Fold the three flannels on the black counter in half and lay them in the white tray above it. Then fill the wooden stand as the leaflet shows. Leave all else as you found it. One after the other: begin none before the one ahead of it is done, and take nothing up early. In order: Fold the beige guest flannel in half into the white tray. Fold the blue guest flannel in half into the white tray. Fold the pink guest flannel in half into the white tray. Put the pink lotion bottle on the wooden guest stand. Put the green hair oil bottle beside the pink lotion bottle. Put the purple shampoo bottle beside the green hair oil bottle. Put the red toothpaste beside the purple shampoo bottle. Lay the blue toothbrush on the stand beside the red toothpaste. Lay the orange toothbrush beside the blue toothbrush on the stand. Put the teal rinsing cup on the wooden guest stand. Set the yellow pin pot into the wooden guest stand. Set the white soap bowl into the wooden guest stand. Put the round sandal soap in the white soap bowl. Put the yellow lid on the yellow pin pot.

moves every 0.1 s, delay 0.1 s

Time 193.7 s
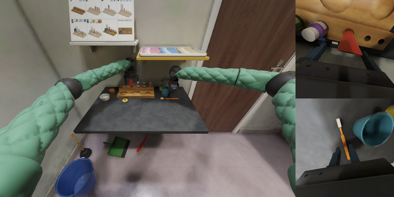C535 R549619427499599510500490599027e642547335 L460617476500599512400500501110e398563358 E500534

L499514499
L499513498
L499513498
L499511499
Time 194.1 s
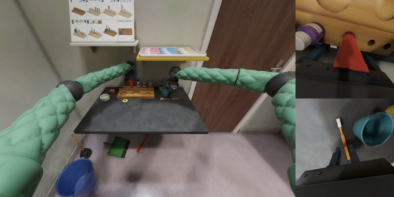C535 R549620427499599510500490599027e642548335 L460624476500599512400500501110e398567357 E500534

R499498499 L500508499
L499506498
L499503499
L499501499
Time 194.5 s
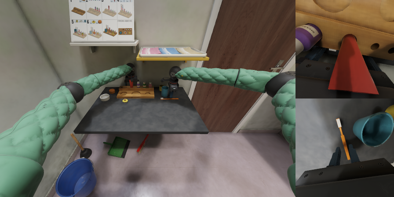C535 R549620427499599510500490599027e642548335 L460628476500599512400500500110e398569357 E500534

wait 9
L499499498500500500488
hold
hold
hold
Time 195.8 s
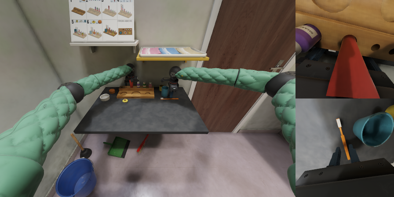C535 R549620427499599510500490599027e642548335 L460628476500599512400500500109e398569357 E500534

hold
hold
L499498499500500500488
hold
hold
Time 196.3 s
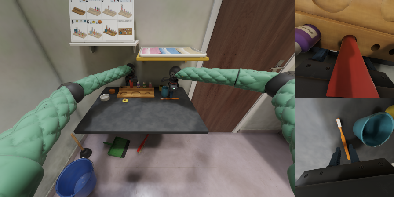C535 R549620427499599510500490599027e642548335 L460628476500599512400500501086e398569357 E500534

hold
L500498499500500500486
hold
hold
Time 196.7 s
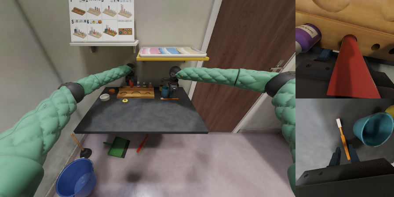C535 R549620427499599510500490599027e642548335 L460628476500599512400500501072e398569357 E500534

hold
L499499498500500500486
hold
hold
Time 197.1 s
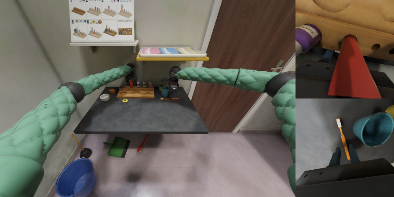C535 R549620427499599510500490599027e642548335 L460628476499599512400499501058e398569357 E500534

L499498499
L499498499500500500487
hold
hold
hold
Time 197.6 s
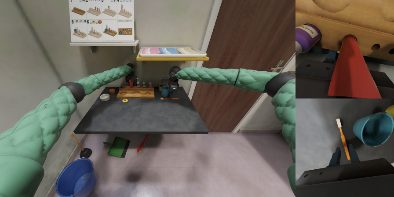C535 R549620427499599510500490599027e642548335 L460628476499599512400499501045e398569357 E500534

L499498499500500499488
hold
hold
hold
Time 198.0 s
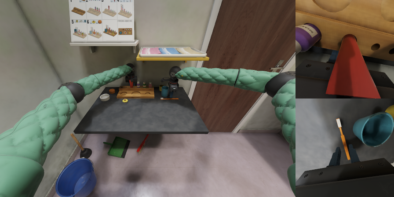C535 R549620427499599510500490599027e642548335 L460628476500599512400500501033e398569357 E500534

L499498498501500500490
hold
L499499499
hold
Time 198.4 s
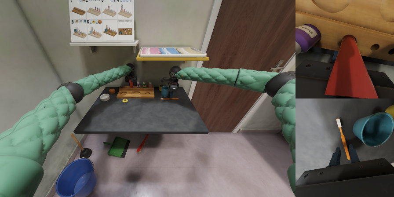C535 R549620427499599510500490599027e642548335 L460628476500599513400500501023e398569357 E500534

L500499499500500500490
hold
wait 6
L499496499
L499493499
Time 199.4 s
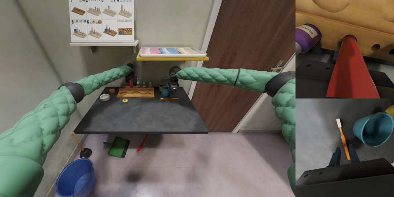C535 R549620427499599510500490599027e642548335 L460628476500599513400500501021e398569357 E500534

L499489498
L499486498
L499485499
L500484499
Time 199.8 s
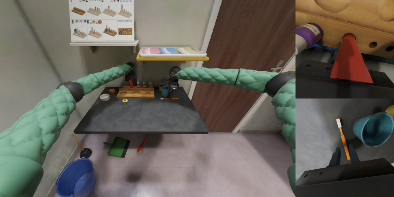C535 R549620427499599510500490599027e642548335 L460625476500599513400500500021e398568357 E500534

L500483499
L498482498e511493504
L495482498501500500500
L492480498502500500500
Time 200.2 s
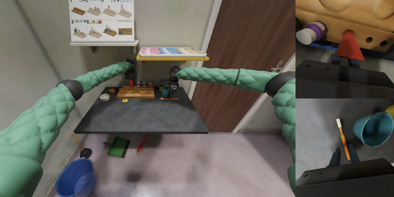C535 R549620427499599510500490599027e642548335 L460619476500599513400500501021e397565357 E500534

L489479497503500500500
L486477497504500500500
L486477497504500500500
L488480497503500500500
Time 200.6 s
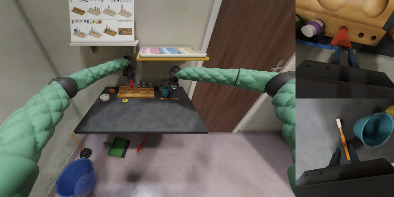C535 R549620427499599510500490599027e642548335 L456610475500599517400499500021e392561356 E500534

L490485498502500500500
L494490498502500500500
L497494498
hold
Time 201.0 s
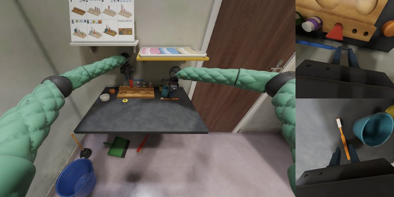C535 R549620427499599510500490599027e642548335 L452604475500598520400499500021e387559354 E500534

hold
hold
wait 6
L498496498502500499500
L495493497505500499500
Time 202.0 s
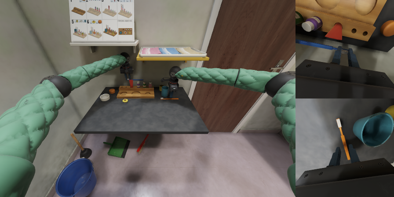C535 R549620427499599510500490599027e642548335 L452604475499598521400499500021e387559354 E500534

L491488495510500500500e485499494
L490485493513500500500
L487482492515500500500
L487482492516500499500
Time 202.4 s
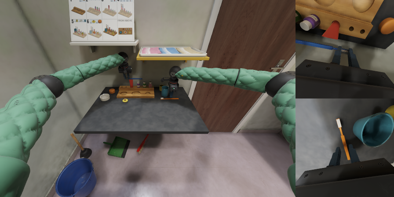C535 R549620427499599510500490599027e642547335 L449600473499594533400499500021e378557350 E500534

L488482492516501500500
L490484491515501502500
L493486489514502505500
L494489488513502507500
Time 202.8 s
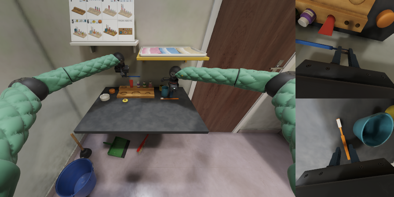C535 R549620427499599510500490599027e642547336 L444593470499584554400498501021e365557342 E500534

L496490488513503509500e490498493
L496491487513503509500
L497490486513503509500
L495490486513502510500
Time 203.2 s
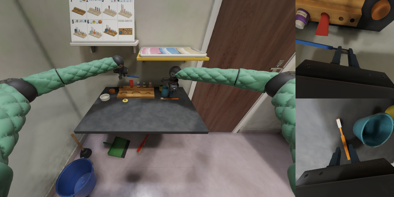C535 R549620427499599510500490599027e642548336 L442589466492572569401486503021e358555337 E500534

L496489487513502510500
L497490487513502510500
L497491487512503509500
L498490488512503510500e494501495
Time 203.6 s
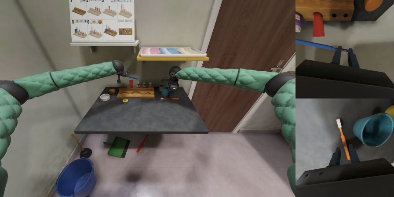C535 R549620427499599510500490599027e642548336 L440586461485556581404472502021e352556333 E500534

L498491490510503511500
L500493493508504513500
L500495496507505514500
L500495497506505514500
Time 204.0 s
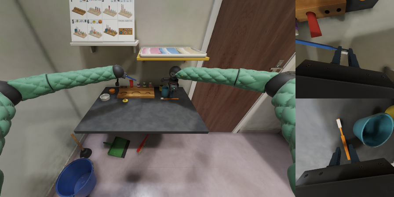C535 R549620427499599510500490599027e642548336 L440583457482541589410456502021e349554330 E500534

L500495497505505514500
L501495497505505514500e502496502
Re494505505 L501495497506505514500e502496502
L501494497506505514500
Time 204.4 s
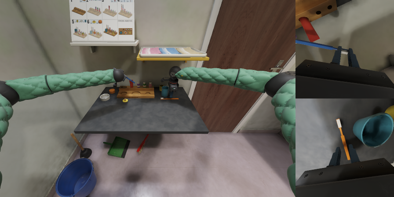C535 R549620427499599510500490599027e642548336 L440582456482530594421438504021e348554329 E500534

L501496497505505515500
L502494497505505514500
L502496496505505514500
L502495497505505514500e504497503
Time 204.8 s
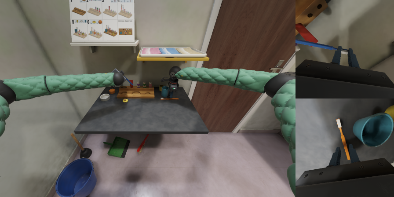C535 R549620427499599510500490599027e642548336 L440580455484519597436423504021e347552328 E500534

L502495497505505515500e504496503
L502495497505505515500e501497501
L503495498505505514500e502498502
L504496500504505514500e503497503
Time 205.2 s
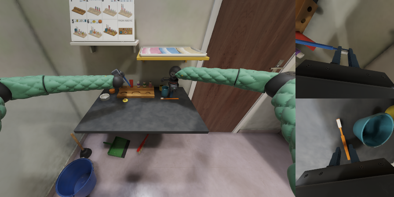C535 R549620427499599510500490599027e642548336 L441579454489507599457410502021e346548327 E500534

L505496502503505515500e506495505
L506496504502504516500
L506497504501504515500
L507497505501504515500
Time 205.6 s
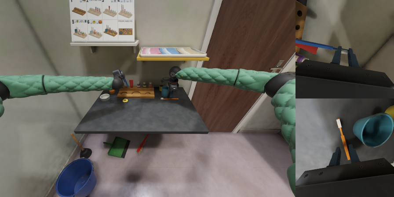C535 R549620427499599510500490599027e642548336 L443578456494502600475403500021e347546328 E500534

L506498505501504515500
L506499506500503513500
L504499507500503509500
L503501508500502505500e512498510
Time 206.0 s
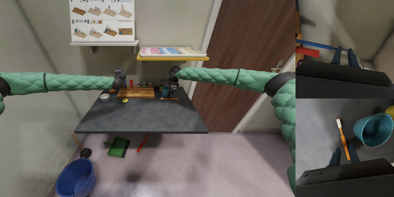C535 R549620427499599510500490599027e642548336 L445578458499500600496400500021e349543329 E500534

L502503509
L502502509
L501503507
L501501504
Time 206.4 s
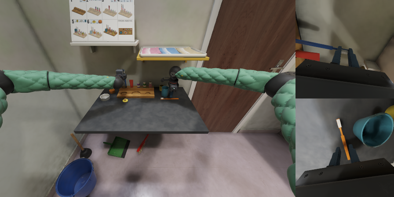C535 R549620427499599510500490599027e642548336 L446579462501500600500400500021e351541331 E500534

hold
hold
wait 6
L500499499
hold
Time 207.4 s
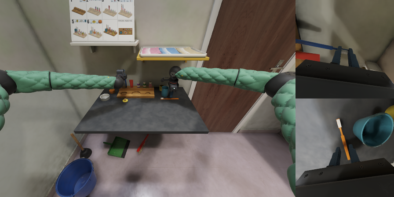C535 R549620427499599510500490599027e642548336 L446579464501500600500400500021e352542331 E500534

L499501500
L499502500
L499504499
L500504499
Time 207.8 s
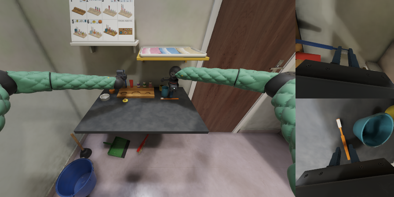C535 R549620427499599510500490599027e642548336 L446581464501500600500400500021e352543332 E500534

L500505499
L500507499
L500509498
L501510498e507508507
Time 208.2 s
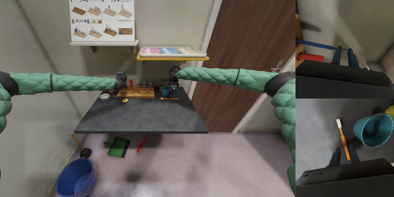C535 R549620427499599510500490599027e642548336 L446584464501500600500400500021e352545332 E500534

L501510498e507509507
L501509499e506509506
L500508499e506510506
L500506499e508507507
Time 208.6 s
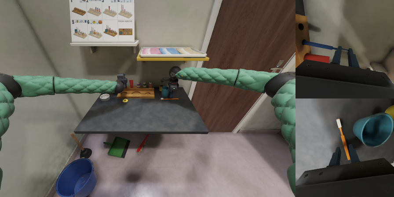C535 R549620427499599510500490599027e642548336 L446589464501500600500400500021e352547333 E500534

L500503499
L500501499
L500500499
hold
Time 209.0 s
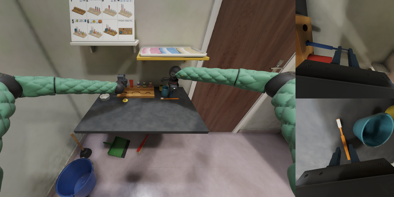C535 R549620427499599510500490599027e642548336 L446590464501500600500400500021e353548333 E500534

hold
L500500499
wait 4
L500499499500500500513
hold
hold
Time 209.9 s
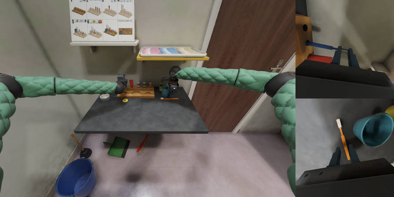C535 R549620428499599510500490599027e642548336 L446591464501500600500400500034e353548333 E500534

L500498498
L500498496
L500498492
L500498487
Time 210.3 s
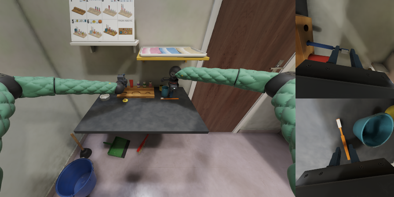C535 R549620427499599510500490599027e642548336 L446591463501500600500400500034e352548333 E500534

L500498483500500501506
L497498481500499504500e498498498
L494499481501499507512e498496498
L490499482501499511500
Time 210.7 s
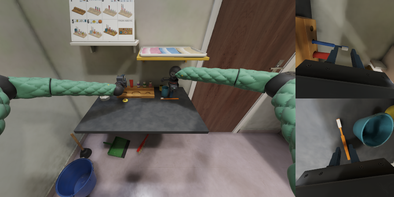C535 R549620427499599510500490599027e642548336 L445591456500500600504400500046e350547330 E500534

L487500484501498515506
L484501485501498518500
L484501485501498518506
L484500485501498519500e499490497
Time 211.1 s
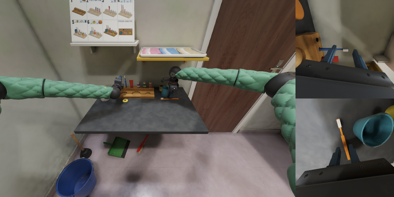C535 R549620427499599510500490599027e642548336 L439592449498498600529404499058e345544325 E500534

L485501485500497518505e497490496
L485501485500498518500e493499493
L485503485499499518504e490508491
L485504488497500517500e491505491
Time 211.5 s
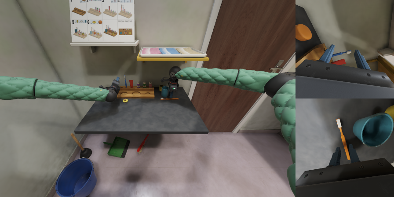C535 R549620428499599510500490599027e642548336 L433593444496497600551414500067e342541322 E500534

L485505490495501516505e492501491
L487507491493503516500e493498491
L486508492491503516505e489501488
L487508492490503515500e489503488
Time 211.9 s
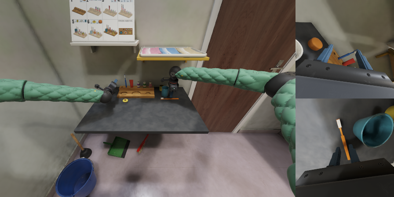C535 R549620428499599510500490599027e642548336 L427596440498505600570428505077e336540316 E500534

L485509492490503515505e491504489
L486509492490504515500e491504489
L486509493490504515504e492503490
L486508492490503515500e496497494
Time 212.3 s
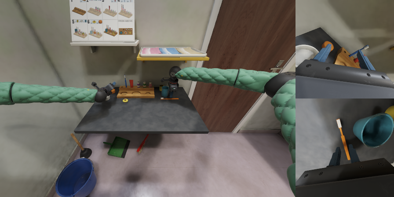C535 R549620428499599510500490599027e642548336 L421601437501519598584447510086e331542309 E500534

L486508492490503515505e497496495
L487507492490504515500e497497495
L485510492490504516505e498499496
L485509492490503515500e498501497
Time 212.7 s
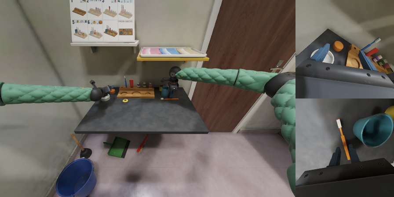C535 R549620428499599510500490599027e642548336 L414605434500533594594468511096e327540304 E500534

L485508492490503515500e498504498
L486507491491503515500e499502499
L487508492491503514500e500504501
L490505494493502511500
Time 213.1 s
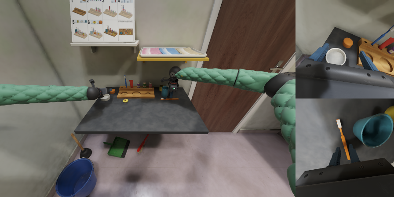C535 R549620428499599510500490599027e642548336 L408609431495545589599491510096e325540300 E500534

L494503496495501507503
L498500497
hold
hold
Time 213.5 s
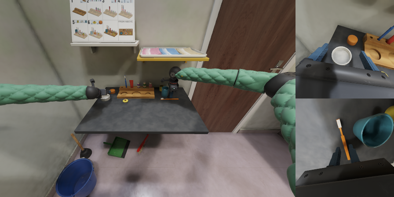C535 R549620428499599510500490599027e642548336 L406611430493550586600500508099e324540299 E500534

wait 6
L502498500
hold
L501498499
hold
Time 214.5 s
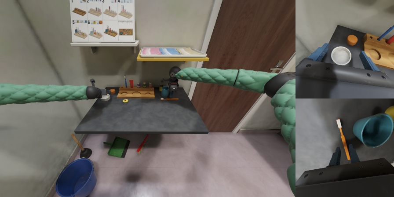C535 R549620428499599510500490599027e642548336 L406611430493550586600500509099e324540299 E500534

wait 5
R501502499499500500497
R500505499
R500510500498499500500
R500513501497499500497
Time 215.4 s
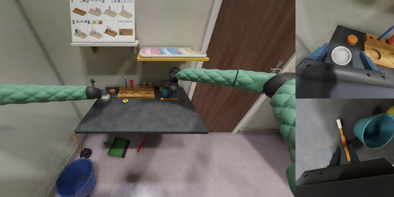C535 R549622428500600509500491600024e642549337 L406611430493550586600500509099e324540299 E500534

R500514501497499500500
R500512500498499500500
R500509499
R500506499
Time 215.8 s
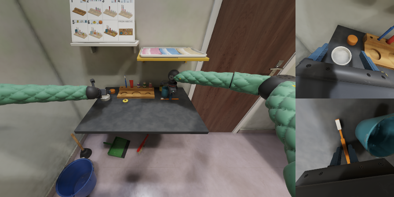C535 R549628428500600505499495600023e640552338 L406611430493550586600500509099e324540299 E500534

R501503499
R501502499
hold
hold
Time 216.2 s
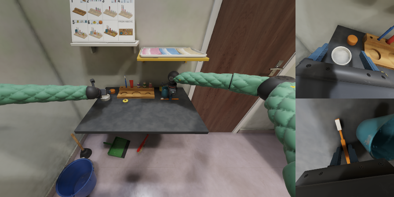C535 R549630428500600505499495600023e640553339 L406611430493550586600500509099e324540299 E500534

hold
R500499499500500500477
hold
hold
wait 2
